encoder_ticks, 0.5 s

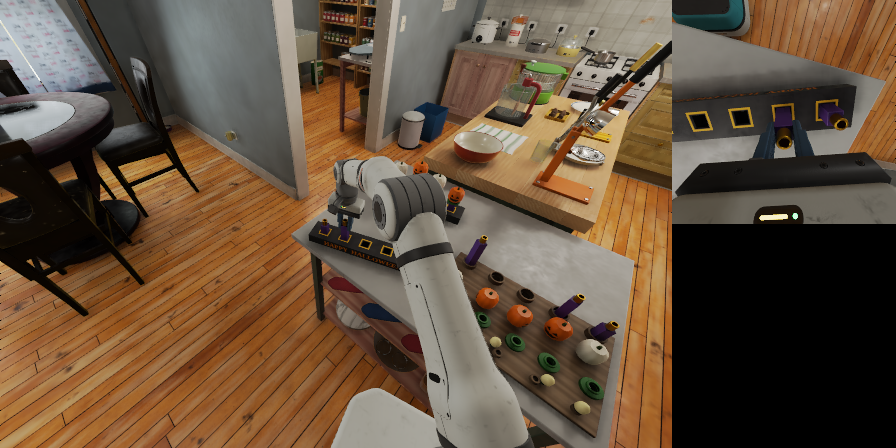R joints -41 57 63 0 60 37, 583 457 95, 0 1 -100, -7 100 1, 23. Torso joints 551. Base. Camera -6 187 745, 63 33 -70, 46 -89 0
1581,2693,2769,2053,2726,2470,23,551,0,0,2048

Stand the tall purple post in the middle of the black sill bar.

1581,2689,2774,2053,2724,2470,35,551,0,0,2048
